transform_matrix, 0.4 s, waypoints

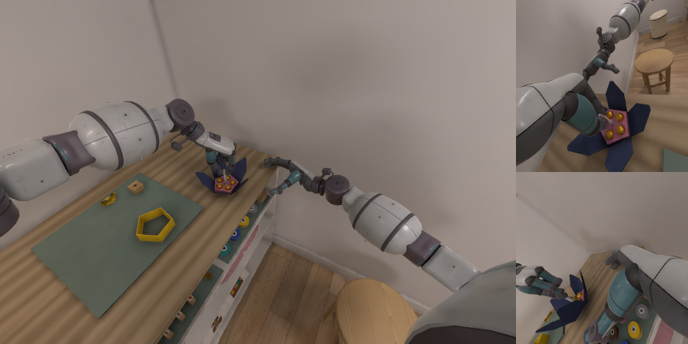R 701 -311 874, 30 94 -18, 95 -32 -6, 119, tips 21 -27 144, 30 143 145, 6 144 146. L 752 -152 920, 0 0 -100, 25 97 0, 0, tips 21 -45 153, 24 -69 154, 9 -55 79. Base. Head -24 44. Camera 182 -33 1465, 66 -29 -70, -41 -91 0
right matrix: 0.110 0.947 0.303 0.701 0.152 -0.317 0.936 -0.311 0.982 -0.057 -0.179 0.874; gripper: 0.119; thumb: 0.021 -0.027 0.144; index: 0.030 0.143 0.145; middle: 0.006 0.144 0.146
left matrix: -0.969 0.246 0.001 0.752 0.246 0.969 -0.004 -0.152 -0.002 -0.003 -1.000 0.920; gripper: 0.000; thumb: 0.021 -0.045 0.153; index: 0.024 -0.069 0.154; middle: 0.009 -0.055 0.079
base: 0.000 0.000 0.000
head: -0.418 0.768

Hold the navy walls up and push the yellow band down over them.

right matrix: 0.110 0.947 0.303 0.711 0.152 -0.317 0.936 -0.278 0.982 -0.056 -0.179 0.871; thumb: 0.021 -0.024 0.145; index: 0.030 0.140 0.146; middle: 0.006 0.142 0.148
left matrix: -0.952 0.306 -0.008 0.754 0.306 0.952 0.001 -0.153 0.007 -0.002 -1.000 0.971; thumb: 0.023 -0.056 0.149; index: 0.026 -0.058 0.150; middle: 0.009 -0.055 0.078
head: -0.417 0.767
